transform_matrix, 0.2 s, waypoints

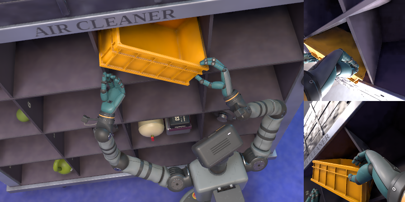R 294 15 518, 51 85 16, 61 -48 62, 39, tips 15 20 124, 21 74 125, 4 74 125, -12 75 122, -27 77 109. L 358 356 532, 45 -2 89, -63 70 33, 0, tips 15 -41 124, 21 -51 126, 4 -49 125, -12 -51 122, -28 -53 109. Camera -416 265 1787, 45 -3 -89, -23 -97 -8
right matrix: -0.604 0.613 0.508 0.294 0.222 -0.483 0.847 0.015 0.765 0.625 0.156 0.518; gripper: 0.039; thumb: 0.015 0.020 0.124; index: 0.021 0.074 0.125; middle: 0.004 0.074 0.125; ring: -0.012 0.075 0.122; little: -0.027 0.077 0.109
left matrix: 0.636 -0.629 0.446 0.358 0.709 0.705 -0.017 0.356 -0.303 0.327 0.895 0.532; gripper: 0.000; thumb: 0.015 -0.041 0.124; index: 0.021 -0.051 0.126; middle: 0.004 -0.049 0.125; ring: -0.012 -0.051 0.122; little: -0.028 -0.053 0.109

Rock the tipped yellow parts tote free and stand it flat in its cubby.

right matrix: -0.597 0.629 0.497 0.310 0.208 -0.477 0.854 0.024 0.775 0.613 0.154 0.518; middle: 0.004 0.074 0.126
left matrix: 0.645 -0.625 0.440 0.374 0.700 0.714 -0.013 0.348 -0.306 0.316 0.898 0.542; thumb: 0.016 -0.045 0.123; index: 0.021 -0.047 0.124; middle: 0.004 -0.048 0.124
